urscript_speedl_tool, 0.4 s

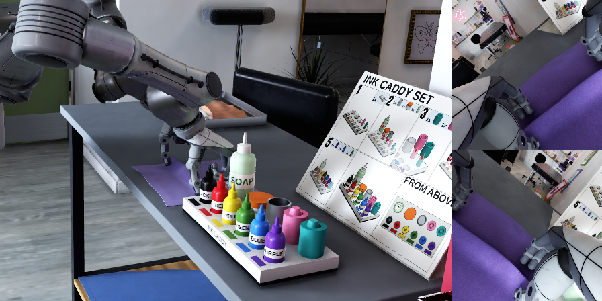R -3 505 1305, -1 100 -1, 89 1 46, 39, tips 14 23 134, 26 78 135, 7 78 135, -11 43 71. L -78 505 1477, -2 100 -1, -93 -2 -37, 40, tips 14 -23 134, 25 -79 135, 7 -78 135, -11 -44 72. Base. Camera 525, 2 31 95, 100 -6 0

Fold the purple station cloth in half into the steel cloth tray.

speedl(in_tool([0.000, 0.000, 0.004, -0.06, 0.00, 0.00]), a=5) # right
rq_move(158) # right
set_thumb([0.000, 0.000, 0.000]) # right
set_index([0.000, 0.000, 0.000]) # right
set_middle([0.000, 0.000, 0.000]) # right
set_ring([0.000, 0.000, 0.000]) # right
speedl(in_tool([0.002, -0.002, 0.005, 0.07, 0.00, 0.00]), a=5) # left
rq_move(158) # left
set_thumb([0.000, 0.000, 0.000]) # left
set_index([0.000, 0.000, 0.000]) # left
set_middle([0.000, 0.000, 0.000]) # left
set_ring([0.000, 0.000, 0.000]) # left
set_base([0.000, 0.000, 0.000])
